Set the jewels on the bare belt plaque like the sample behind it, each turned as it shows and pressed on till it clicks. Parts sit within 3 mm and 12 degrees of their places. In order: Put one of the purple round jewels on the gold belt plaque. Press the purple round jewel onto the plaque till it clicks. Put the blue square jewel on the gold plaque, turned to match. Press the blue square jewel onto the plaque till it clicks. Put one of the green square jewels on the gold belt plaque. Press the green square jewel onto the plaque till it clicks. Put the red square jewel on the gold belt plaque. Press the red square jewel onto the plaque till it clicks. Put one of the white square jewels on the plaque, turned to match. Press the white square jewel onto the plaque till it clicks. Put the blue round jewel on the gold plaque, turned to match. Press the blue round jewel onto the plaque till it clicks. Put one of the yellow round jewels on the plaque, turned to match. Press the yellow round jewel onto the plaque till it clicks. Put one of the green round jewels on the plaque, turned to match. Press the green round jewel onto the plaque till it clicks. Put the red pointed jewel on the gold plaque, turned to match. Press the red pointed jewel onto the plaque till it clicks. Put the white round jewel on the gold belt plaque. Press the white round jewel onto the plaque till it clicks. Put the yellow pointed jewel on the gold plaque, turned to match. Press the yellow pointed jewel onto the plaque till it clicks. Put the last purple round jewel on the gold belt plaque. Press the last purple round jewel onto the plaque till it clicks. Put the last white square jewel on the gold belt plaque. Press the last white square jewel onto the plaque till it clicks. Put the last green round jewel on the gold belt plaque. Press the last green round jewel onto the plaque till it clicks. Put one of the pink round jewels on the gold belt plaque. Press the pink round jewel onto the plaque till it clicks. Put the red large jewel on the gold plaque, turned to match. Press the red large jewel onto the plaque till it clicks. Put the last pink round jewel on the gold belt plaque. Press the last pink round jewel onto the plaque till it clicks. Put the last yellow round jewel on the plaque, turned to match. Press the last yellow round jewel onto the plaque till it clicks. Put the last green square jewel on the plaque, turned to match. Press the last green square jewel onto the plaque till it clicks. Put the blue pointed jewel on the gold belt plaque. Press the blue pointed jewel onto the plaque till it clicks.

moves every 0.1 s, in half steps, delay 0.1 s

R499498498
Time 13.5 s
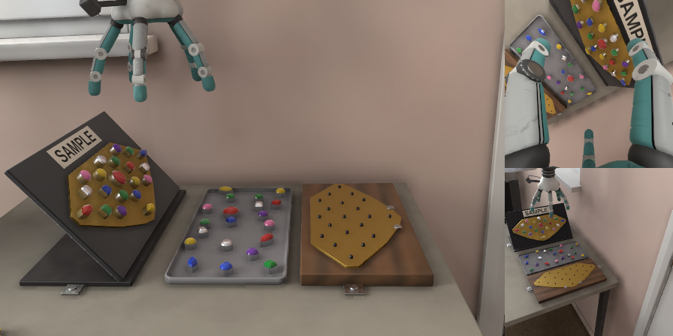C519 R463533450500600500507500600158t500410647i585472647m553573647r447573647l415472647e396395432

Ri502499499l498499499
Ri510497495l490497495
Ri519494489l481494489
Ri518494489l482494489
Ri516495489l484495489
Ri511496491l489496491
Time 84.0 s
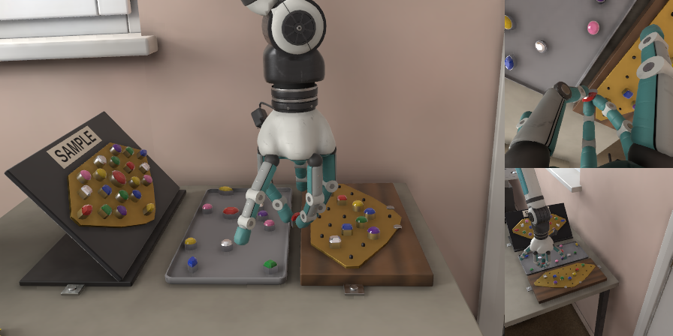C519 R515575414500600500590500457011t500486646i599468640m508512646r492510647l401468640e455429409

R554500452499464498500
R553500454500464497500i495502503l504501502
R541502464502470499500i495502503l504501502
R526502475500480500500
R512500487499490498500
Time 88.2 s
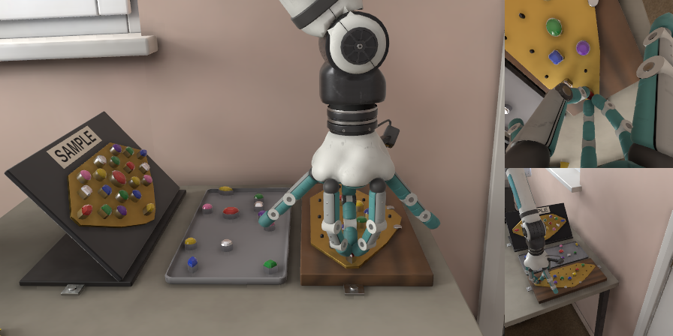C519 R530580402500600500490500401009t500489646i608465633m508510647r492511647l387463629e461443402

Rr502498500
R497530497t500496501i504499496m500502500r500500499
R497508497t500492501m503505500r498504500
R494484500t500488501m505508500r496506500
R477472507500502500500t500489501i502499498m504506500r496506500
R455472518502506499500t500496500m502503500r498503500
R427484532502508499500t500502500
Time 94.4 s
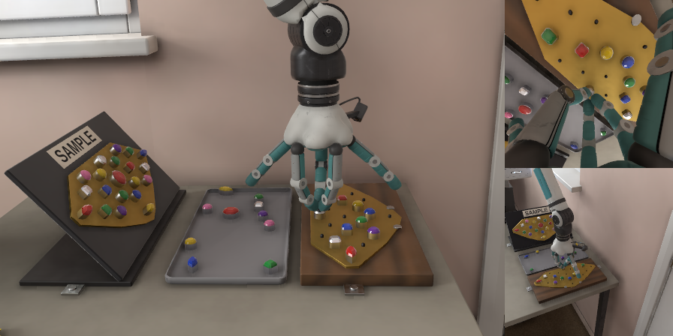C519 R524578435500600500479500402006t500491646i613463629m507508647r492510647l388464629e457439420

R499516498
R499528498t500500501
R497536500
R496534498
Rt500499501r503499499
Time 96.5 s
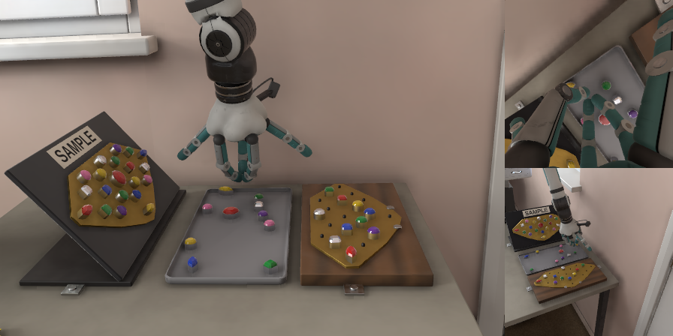C519 R492577470503595530491530405005t500490646i612464630m507509646r493508646l389464631e448427431

R462510539513496499500t500502499i496501503m497497498r503497498l500499500
R482506519t500499500i501500500m499500500r501500500l496499497
R494500505503500500500t500502499i499501501m497498499r503498499l497499498
R497498500t500502499i496502504l501501501
Ri494502505m497498498r503498498l504501503
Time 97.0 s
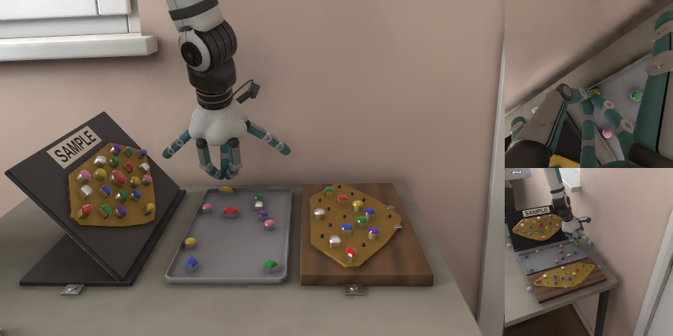C519 R486578478503593537493537407003t500491645i611464631m507507646r493507646l390464631e446427436

Ri494502505l506502505
Rt500497501i505498495m499501500r501501500l496499496
Rt500501500i504499496m497499499r503499499l497499497
R498504501t500501500i499500501l502501501
R499514508m497499499l506502504
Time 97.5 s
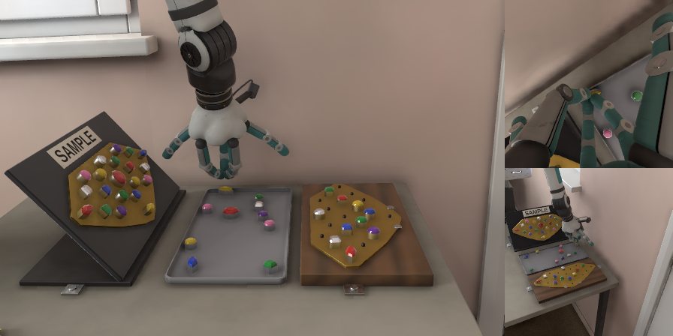C519 R486579478503593537493537407002t500492645i609465632m507507646r494506646l390464632e446427436

R499520508i495501504
R500518506t500498502i505498495m499501501r500502501l495498496
R499512496i507498494l494498496
R498504486
R500500473m499501500r501502500l496499497
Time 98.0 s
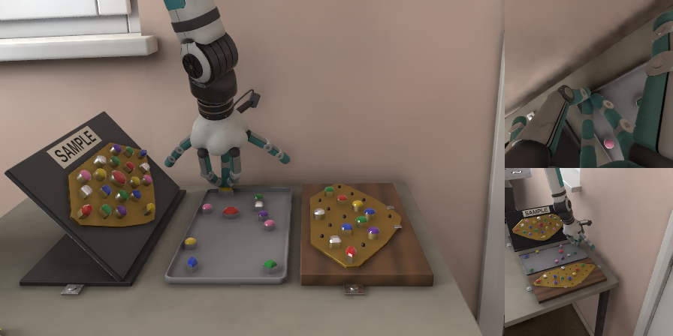C519 R486583479503593537493537407003t500490647i611464630m507507647r493506646l390464631e448431437

R503500460
R504500454r502503501
R505500451
R501500456m498502500r502504501
R501500467r502504501
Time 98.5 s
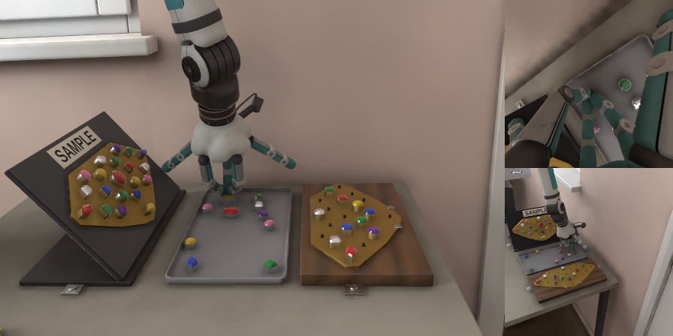C519 R487583469503593537493537408003t500490647i613463629m507507646r493506646l387463629e450430432

R498492480t500497500m500505500r501508501
R498476491t500493500m502509500r498511501
R497472497500496500500t500490500m505509500r495510501
R499480498497488500500t500489500m506508500r493508500
R497488497494480500500r495504500
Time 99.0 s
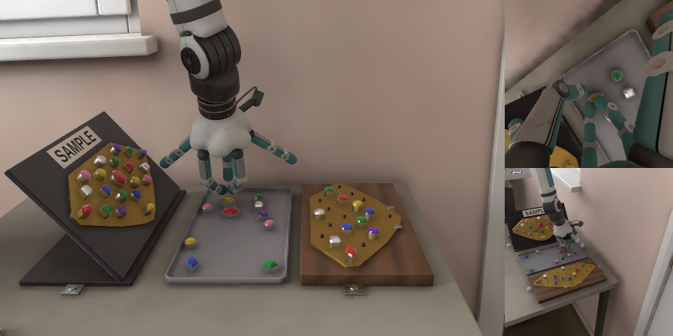C519 R487579465502593537495537407021t500482647i613463629m510515646r491516647l387463629e449427428

R499486498492472499500
R499484498490468498500
R499484498490466498500r499500500
R497486497490466498500
R500486497490466498500
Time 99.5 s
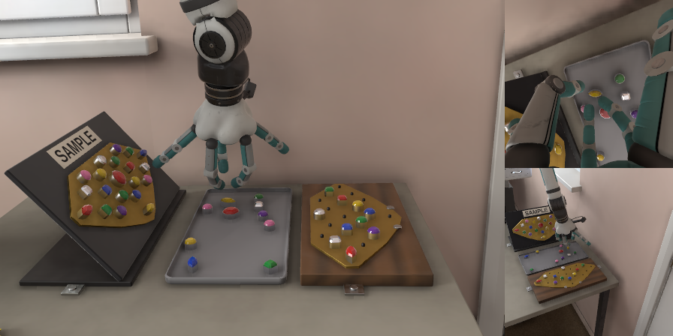C519 R487576465494596529522529407031t500476647i613463629m514519647r486519647l387463629e448425429

R499488498490466498500
R499494498490466495500
R499500498490466495500
R496504498490466495500
R496506498492466494500
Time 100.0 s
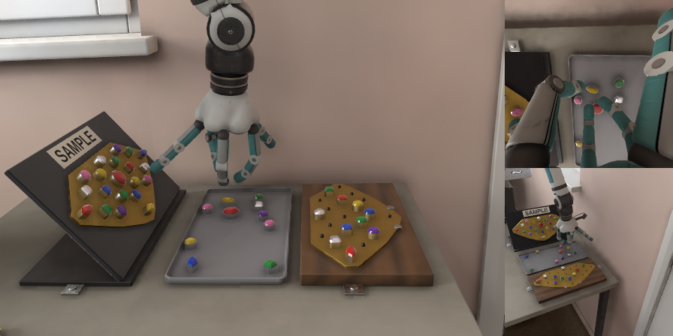C519 R487575465490598517551520416031t500476647i613463629m514519647r486519647l387463629e446425432

R496508498492466494500
R497508497492466494500
R499506498493466492500
R497506500495466491500
R496506498495466491500
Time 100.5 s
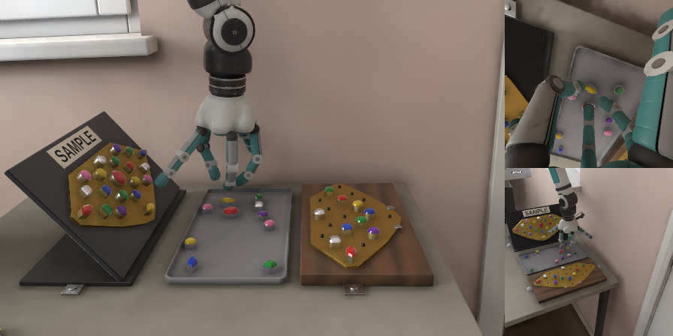C519 R487577464492599507577510436031t500476647i613463629m514519647r486519647l387463629e446427436

R497508497495466491500
R497508497495466491500
R496506498495470491500
R496504498496478493500
R499500498499488496500
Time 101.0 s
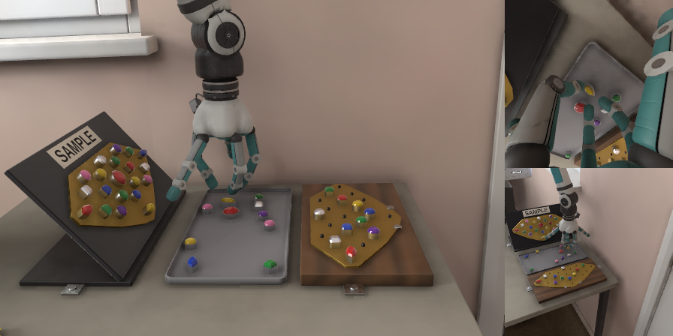C519 R486580464499600500592501462031t500476647i613463629m514519647r486519647l387463629e445428439

hold
R499498498500498500500
hold
hold
R499514496500502500500
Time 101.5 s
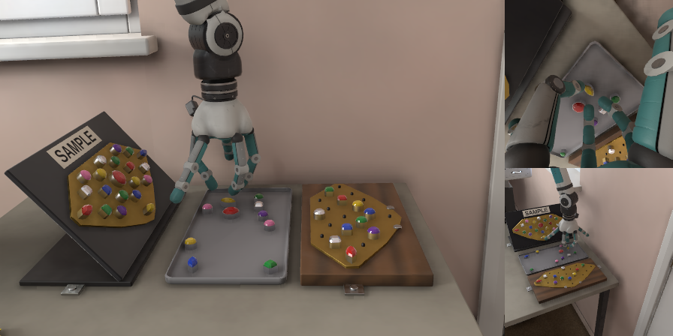C519 R487580464500600500594500466031t500476647i613463629m514519647r486519647l387463629e444428440

R498528494500504500500
R499528496
R499520498t500502500m499498500r501498500
R499512498t500505500m497496500r503496500
Rt500505500m497496500r503496500
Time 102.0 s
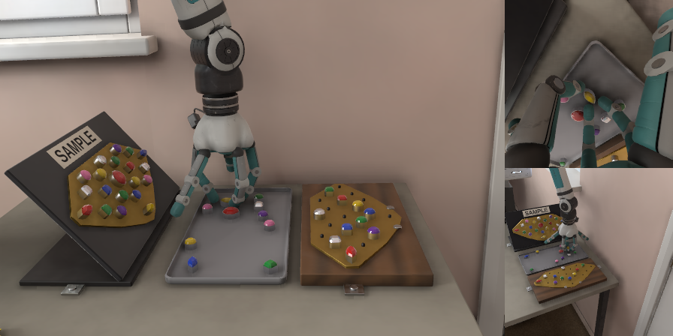C519 R487586463500600500593500464029t500477647i613463629m513519647r487518647l387463629e446432440

R499500498t500505500m497495500r503495500
Rt500505500m497495500r503495500
Rt500502499m499499499r501499499
Rt500505497i498501502m498497497r503497497l502500501
R497498497t500508495i494502505m496494496r505495496l505501505
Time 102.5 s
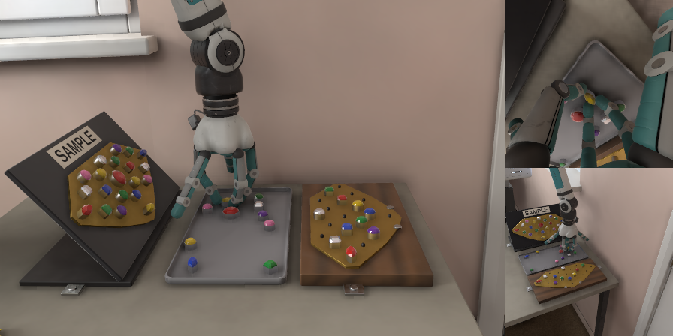C519 R487587463500600500593500464021t500482647i613463629m511515647r489515647l387463629e447433441

R502478496500502500500i494502505l506502505
R508456493500506500500i494502505r505494496l506502505
R526444485500518500500i494502505m495495497l506502505
R545446476500528500500i494502505l506502505
R557466471500534500500i494502504m494495496r505495497l506502504
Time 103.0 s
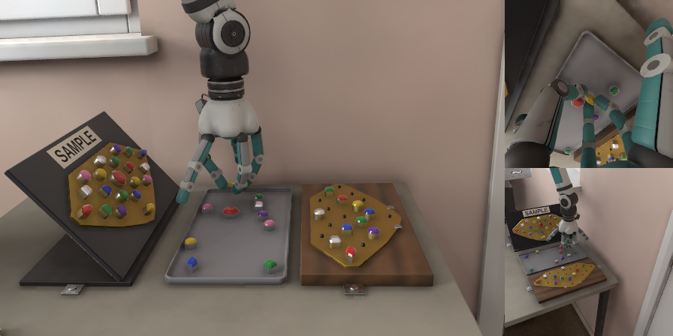C519 R491578461500600500590500456019t500483646i604466636m511514647r489514646l395466636e445428438

R560488471500536500500i494502504l506502504
R560498471500536500500i494502504l506502504
R559498470499536498500i493502504r506495497l506502504
R560496468500536497500
R559498470502536499500
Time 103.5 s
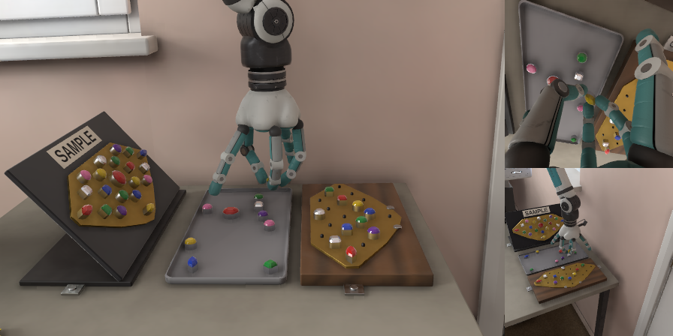C519 R508575453500600500570500428019t500483646i595469643m511514646r489514647l405469642e450430431

R559498470500536500500i497501501r506495496
R559498470499536498500
R559498470500536497500i497501501
R559498470502536499500
R559498470500536500500
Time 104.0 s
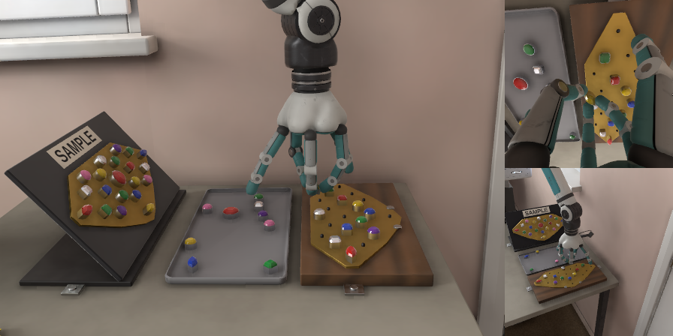C519 R524575445500600500541500409019t500483646i590471644m511514646r489514646l406469643e456438425

R561496470499536498500
R559498470499536498500
R559498470502536499500
R559500470502536499500
R557500471500534500500m493496497r507496497
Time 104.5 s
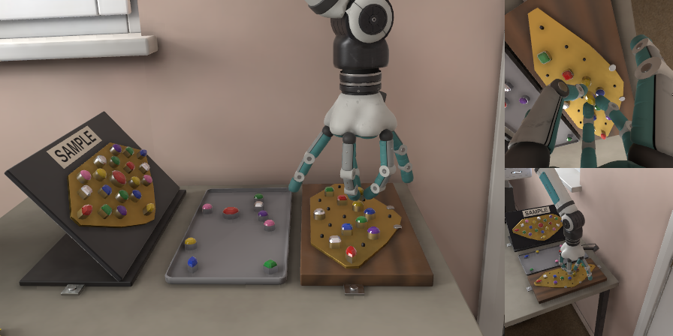C519 R541575437500600500508500400019t500483646i590471645m511514646r489514646l406469643e461449420

R544502477499526498500
R529500485499518498500
R513498491502510499500
R503498495502504499500
hold
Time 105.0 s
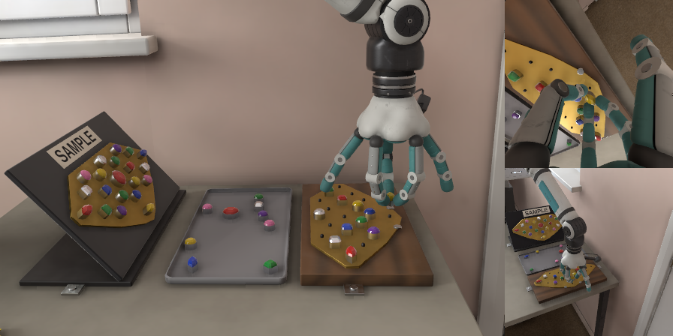C519 R550576433500600500489500401019t500484646i590471645m510515647r489515647l406469644e463461417

Rt500505498m493495496r508495496
hold
hold
R497514500500498500500t500503499m496497498r504497498
R497530503500496500500t500500499m500500501r499500500
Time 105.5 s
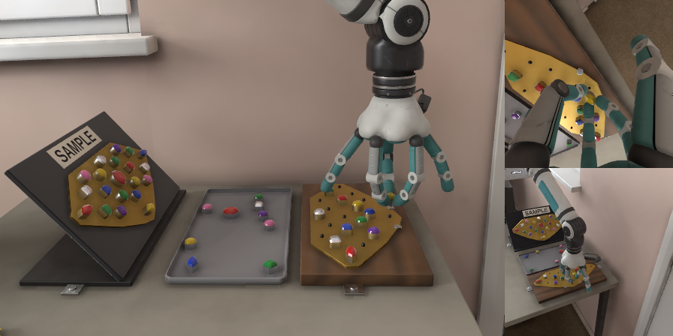C519 R550576433500600500490500401019t500483646i590471645m511515647r489514647l406469644e463461417

R497530503t500500499m500501500r500501500
R500516500t500499500m500501500r500501500
Rt500499500m500501499r500501500
R497500497t500498500m501501499
Rt500498500m501502500r499502500
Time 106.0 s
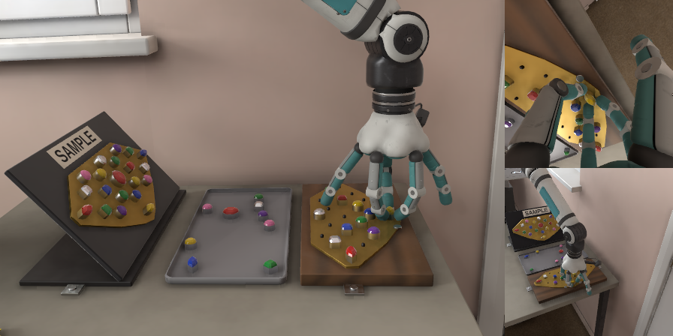C519 R550582434500600500491500400023t500482646i590471645m512516647r488516647l406469644e464467417

R496496498r499502499
R497490500
R499482498t500501501i523493484m499498500r502498500l481494486
R498478494500502500500t500504501m497495500r503496500
R498480491500504500500t500505500r503496500
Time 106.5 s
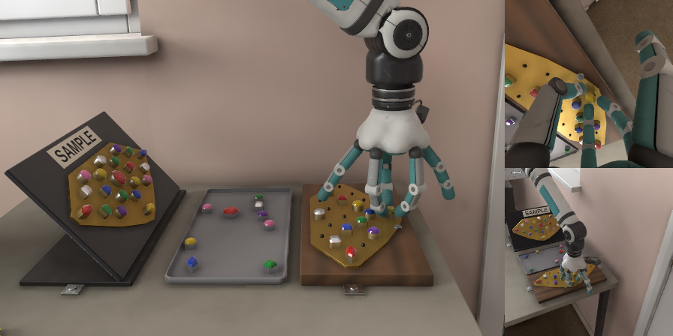C519 R550580434500600500491500400024t500481647i601467638m512517647r488517647l397466637e464465417

R498488494t500506500m496495500r504495500
Ri503499498m497495500r503496500
Rt500503499i501499500m498497499r502498499
Rt500505497i498500502m497495497r503496497l502501502
Rt500501500i499500501m499499500r501499500l499500499
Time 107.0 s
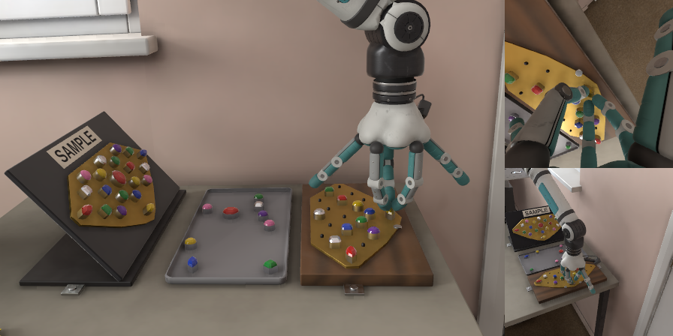C519 R550578433500600500489500401009t500488646i613463629m508510647r492511646l388463630e464463417

R496506498l499500499
R496516498m500501501
R499526498
R499532498
R495532497t500499500m499499499r502498499
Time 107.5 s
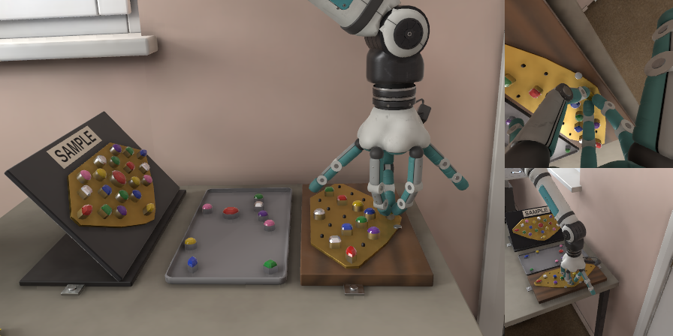C519 R550580433500600500489500401010t500488646i613463629m508510647r491512648l387464629e464465417

R495528497
Rm499499499r504497498
Rt500499501r505497498
R495522497t500496501m501501499r504499498
R495500497t500492502m503505499r502502498
R492476497t500489502m505507499r501504498
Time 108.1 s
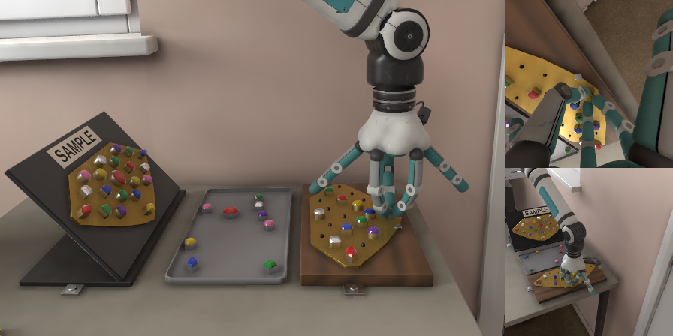C519 R550581433500600500489500401011t500488645i613463629m508510646r490512647l387464629e464467417

R479468503500496500500t500489502r499505499
R458472510500490500500t500497500m502503501r497504501
R432486517500486500500t500501499r497502501
R417492520500482500500t500503499
R408496522500480500500
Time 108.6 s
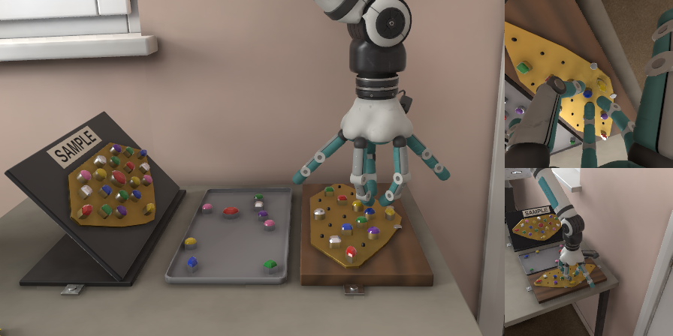C519 R542576435500600500496500400026t500478647i613463629m512517646r489516646l387464629e462452419

R406498524500478500500m500499500
R406498524500478500500
R408500525501480502500
R409506524501480502500
R414512523500480500500
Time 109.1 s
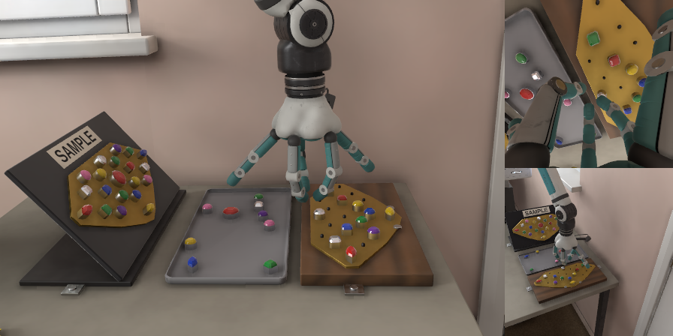C519 R517576442501600500515500401024t500480646i613463629m512516646r488516646l387464629e455435424

R432516517500486500500
R454514511500490503500
R477508504
hold
hold
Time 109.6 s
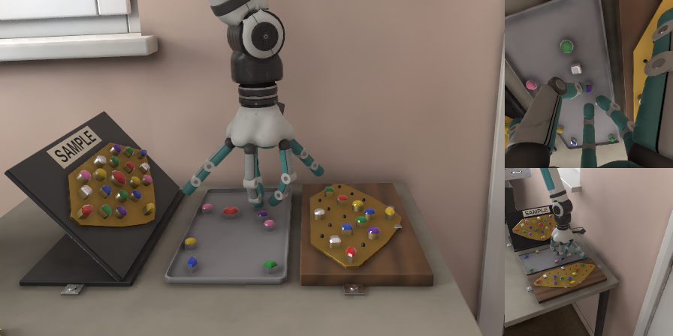C519 R502580447500600500527500404024t500480646i613463629m512516646r488516646l387464629e451431428

hold
R499514498
R499528498
R497528497
R499520498t500501500m499499500r500499500
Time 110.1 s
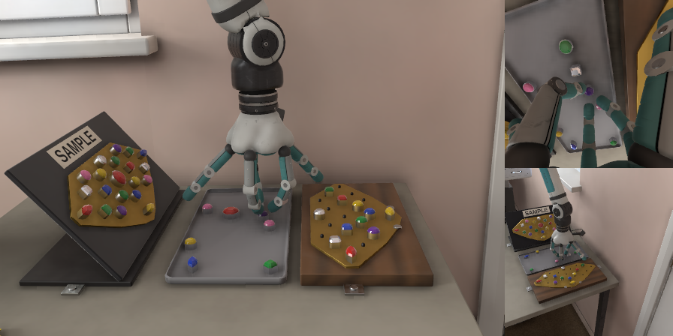C519 R502583447499600500527500404024t500480646i613463629m512516646r488516646l387464629e452433429

R499512498t500505500m497497500r502497500
R497506500m497496500
Rt500505500m497496500r502497500
Rt500505500m497496500r503497500
Rt500505500m497496500r503497500
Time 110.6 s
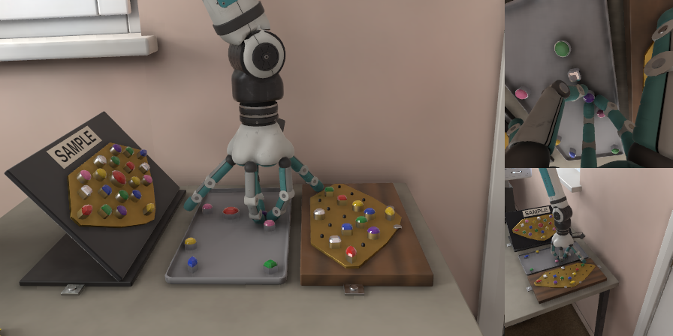C519 R502587447499600500527500404016t500485647i613463629m509513647r490514646l387464629e454436429

Rt500501499m499499499r500499500
R497496497t500504497i498501502m497496497r502497498l502500502
R502480499t500508495i494502505m496494495r504495496l506502505
R508458501i494502505
R529446506502504499500i494502505l506502505
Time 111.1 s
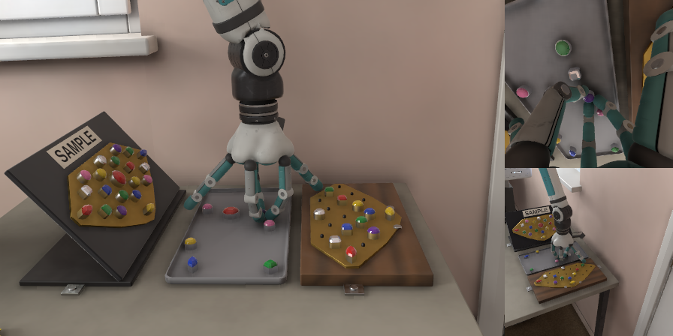C519 R502585447499600500527500404013t500486647i610464631m509512647r491512646l389464631e453435429

R556446512502506499500i494502505l506502505
R580466518500506500500i494502505l506502505
R589488520500506500500i494502504l506502504
R575502516500506500500i494502504l506502504
R550502512499506498500i495502503l506502504
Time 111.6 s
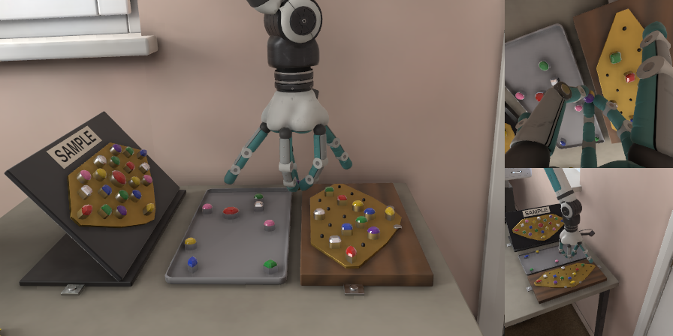C519 R519575450500600500523500403013t500486646i601467639m509511646r491512646l399467639e454437428

R524500506i494502503l506502504
hold
Ri495502503
Ri495502502l501500500
R499500498t500505497i497501501m497496498r502496498
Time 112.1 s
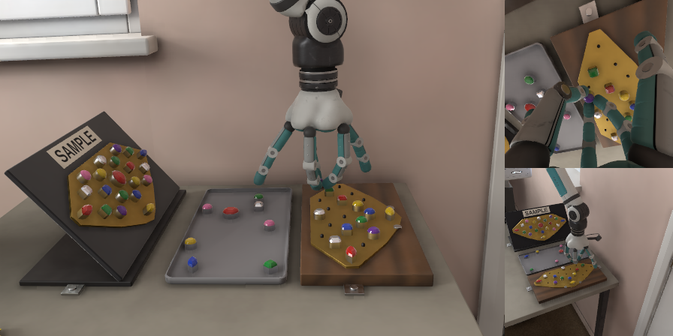C519 R526576452500600500520500402013t500486646i593470643m509511646r491512646l406470643e456442428

R499516498t500502499i501500499m499499499r501499499
R497530497t500499500i504499498m500501500r500501500l499500500
R497528497r500501500
R499514498t500499500m500501500r499501500
R496506498t500499500m501501500
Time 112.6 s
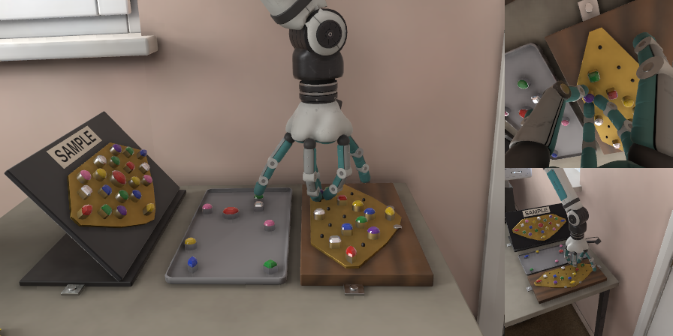C519 R526581452500600500520500402015t500485647i593470643m509513647r490514646l405469643e457446429

Rt500497500m502502500r498502500
hold
R499496498t500497500i505498498r499501500l496499497
R499490498i510496494m501501500l491497494
R499482498t500503500i518494487m499499500r501499500l482494486
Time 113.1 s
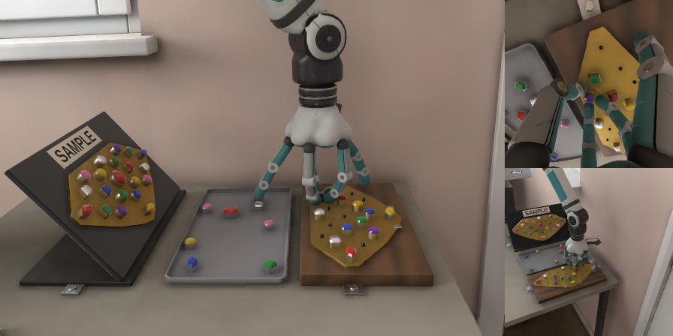C519 R526582452500600500520500402021t500482647i595469642m511515646r489515646l405469643e457447429

R499478498t500506500m497496500r503497500
R499480498
R499486498t500506500m497496500r503496500
Rm497496500r503496500
Rr503496500
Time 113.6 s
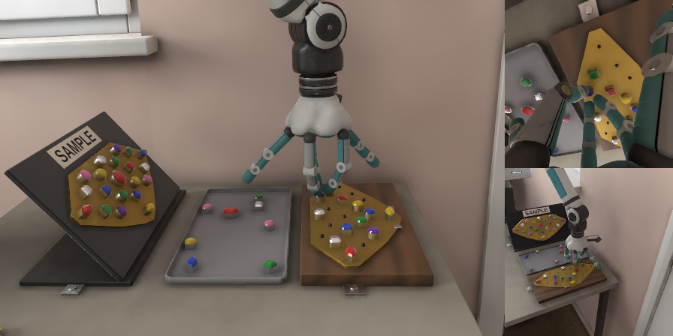C519 R526578452500600500520500402012t500487647i612464630m508511647r491512647l388464630e457443428

Rt500503498m498498498r501498498l501500501
R499500498t500500499m499499500r501498500l500499500
R499506498
R499516498t500499501m499500500
R499528498l500501500
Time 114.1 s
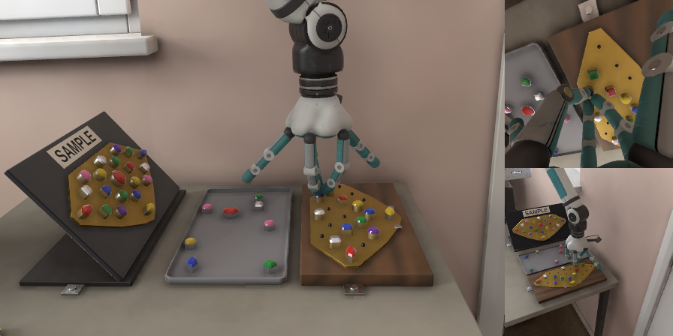C519 R526579452500600500520500402006t500490646i613464629m507509647r493509647l387463629e457444429

R499534498
R495532497r502499499l499500499
R495530497501500502500l497499497
Rr503499499
Rt500502499m499499499r503498498l499499499
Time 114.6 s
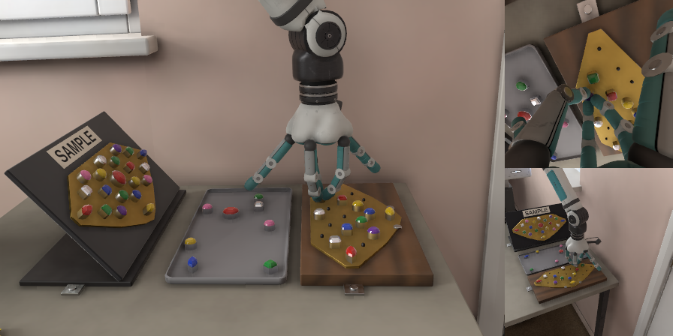C519 R526581452501600500520500402006t500490646i613464629m506509646r492509647l389464631e458447429

R495524497t500503499i499500501m499498499l501500500
R495500497t500501500m500499500r501499500l500500501
R492476497498498501500t500499500i501500500m500500501r500500501
R480470499500492500500t500499500r499500500l499500499
R463472503502484499500t500497500m501502500r499502500
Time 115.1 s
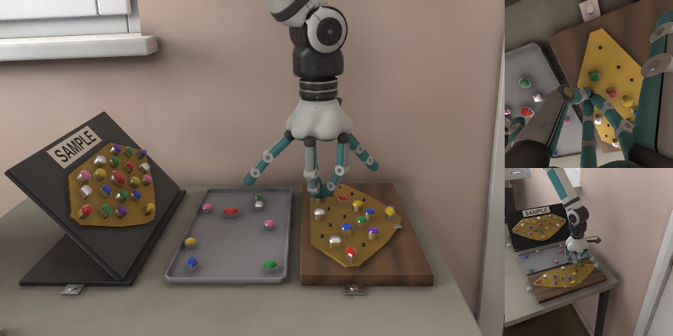C519 R525579452500600500522500402006t500490646i612464630m507509647r492510647l389464631e457445429

R440484510500474500500t500493501m503505500r497505500
R427494514500466500500t500491501m505507500r496507500l499500499
R420504515500462500500t500493500r497505500
R421512513500464500500l499499499
R437516510500472500500t500499500r500501500
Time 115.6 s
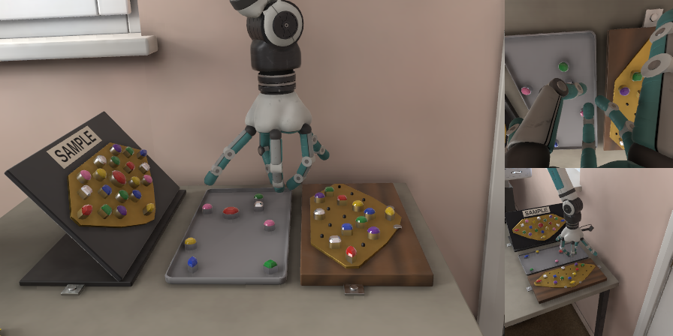C519 R508577456500600500548500412022t500481647i612464630m511515647r488516646l388464630e451434431

R457514506501480502500
R477508501501490502500
hold
hold
hold
R499514498
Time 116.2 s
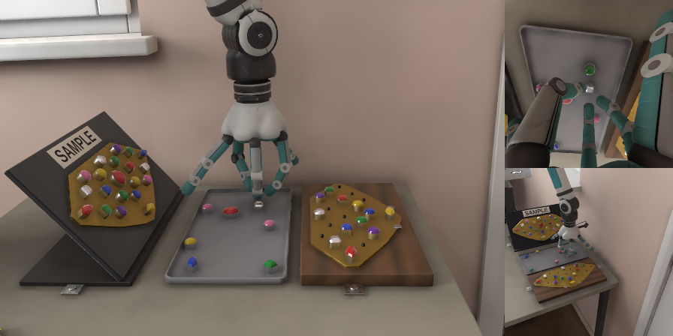C519 R500580457500600500559500419024t500480647i612464630m512516647r488516646l388463629e449432434

R497528500
R497530500
R499520498500498500500t500502500m499498500r501499500
R499512498t500505500m497496500r503496500
R499504498t500505500
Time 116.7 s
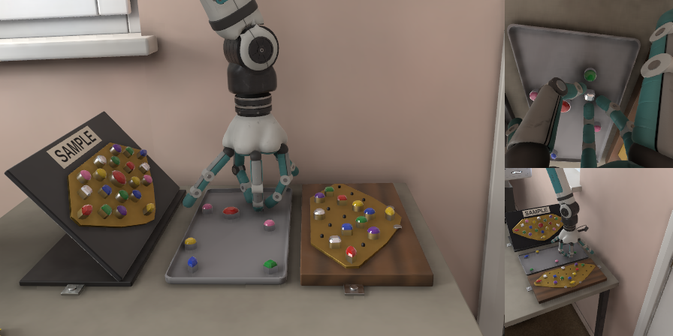C519 R500586457500600500559500419023t500481647i612464630m512516647r488516646l388463629e451436435

Rt500505500m496496500r503496500
Rt500505500m496495500r503496500
Rt500502499m498498499r501498499
Rt500505496i499500501m497496496r503496496l503501503
R499498498t500508494i495501504m496494495r505494495l505502505
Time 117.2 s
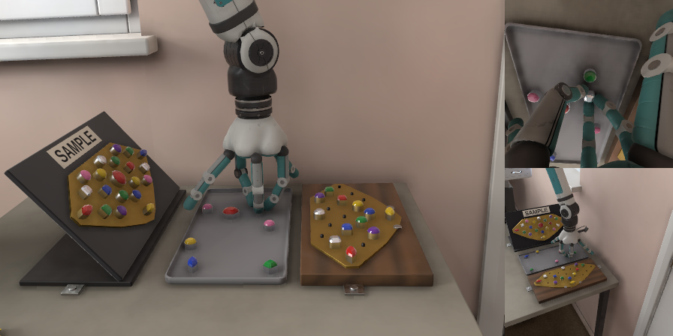C519 R500586457500600500559500419014t500485648i612464630m509512648r491513648l388463629e451437435

R502478499i492502507r504495496l506502505
R511454498m496495497l506502505
R540444500i494502505l506502505
R569448500500498500500i494502504l506502505
R594468500500496500500t500507497l506502504
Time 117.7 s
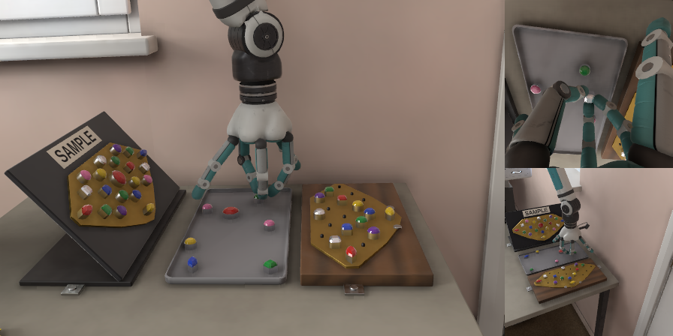C519 R504579457500600500559500419013t500486646i605466637m509512647r491512646l395465636e450433433

R606488500500496500500i497501502l506502504
R609498500500496500500i495502503l506502504
R605500501499496498500i494502503m496495496l506502504
R582502500
R558500499500498497500i496501502l502501501
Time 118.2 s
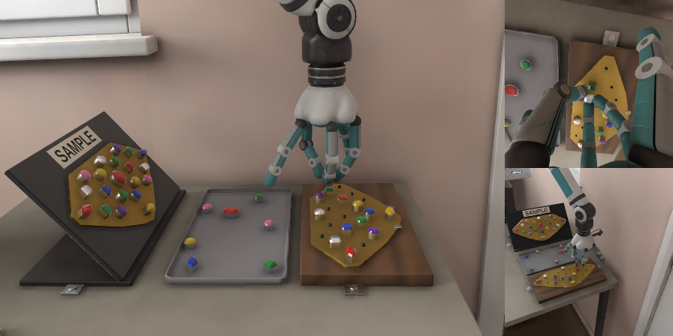C519 R532576458499600500562500422013t500486646i596469642m509512647r491512646l404468642e458449430

R528498499i495502503
hold
Rt500507496m496495497l501501500
hold
R499498498l502501501
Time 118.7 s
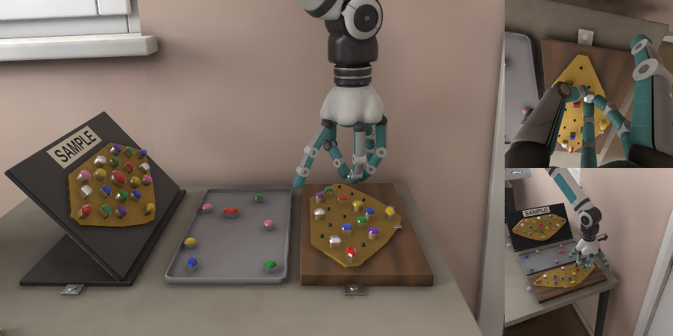C519 R540576458500600500563500422013t500486646i590471645m509512646r491512646l407470643e459457430

Rl503501501
R499508498t500503498m498497498r502498498l501500501
R497524500500498500500t500500501m500499500r500499500l499500499
R497530500t500499500m500501500r500501500
R498520501m500501500r500501500
